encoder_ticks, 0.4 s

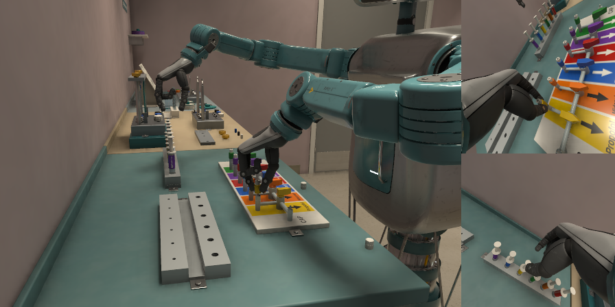R joints 107 45 -86 87 81 -63 45, 632 -195 194, -2 24 -97, 100 10 0, 21, tips 15 22 124, 15 72 125, 6 44 74. L joints 91 50 -89 132 51 -68 59, 445 116 67, 0 -1 -100, -87 49 0, 1, tips 15 -34 124, 16 -57 125, 7 -45 63. Torso joints 251. Base. Camera 573 833 335, -10 -96 -26, -99 10 0
3270,2558,1070,3042,2968,1335,2555,21,15,22,124,15,72,125,6,44,74,3087,2618,1037,3553,2631,1275,2718,1,15,-34,124,16,-57,125,7,-45,63,251,0,0,2048

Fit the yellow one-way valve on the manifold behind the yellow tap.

3270,2557,1070,3040,2969,1335,2554,21,15,22,125,15,72,125,6,44,75,3080,2619,1033,3551,2621,1279,2718,0,18,-57,114,21,-33,114,7,-44,63,251,0,0,2048
